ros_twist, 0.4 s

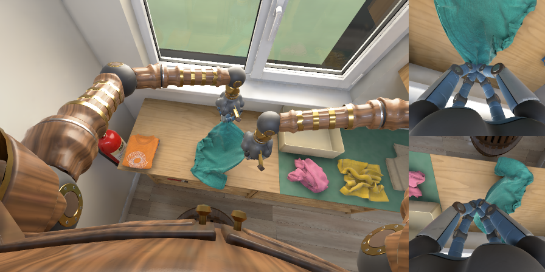R 456 -154 1085, 0 0 -100, 63 78 1, 1, tips 0 -8 181, 10 -1 183, 0 12 181, -11 -1 181. L 647 -25 1086, -1 0 -100, -92 38 1, 1, tips 0 11 180, 11 -2 180, 0 -9 179, -12 -2 180. Base. Camera 103 8 1887, 46 7 -88, 15 -99 0

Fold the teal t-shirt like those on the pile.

right_twist: {linear: {x: 0.001, y: 0.000, z: 0.005}, angular: {x: 0.00, y: 0.00, z: 0.00}}
right_gripper: {position: 0.000}
right_thumb: {thumb_x: 0.000, thumb_y: 0.000, thumb_z: 0.000}
right_index: {index_x: 0.000, index_y: 0.000, index_z: 0.000}
right_middle: {middle_x: 0.000, middle_y: 0.000, middle_z: 0.000}
right_ring: {ring_x: 0.000, ring_y: 0.000, ring_z: 0.000}
left_twist: {linear: {x: 0.000, y: 0.000, z: 0.007}, angular: {x: 0.00, y: 0.00, z: 0.00}}
left_gripper: {position: 0.000}
left_thumb: {thumb_x: 0.000, thumb_y: 0.000, thumb_z: 0.000}
left_index: {index_x: 0.000, index_y: 0.000, index_z: 0.000}
left_middle: {middle_x: 0.000, middle_y: 0.000, middle_z: 0.000}
left_ring: {ring_x: 0.000, ring_y: 0.000, ring_z: 0.000}
cmd_vel: {linear: {x: 0.000, y: 0.000}, angular: {z: 0.000}}
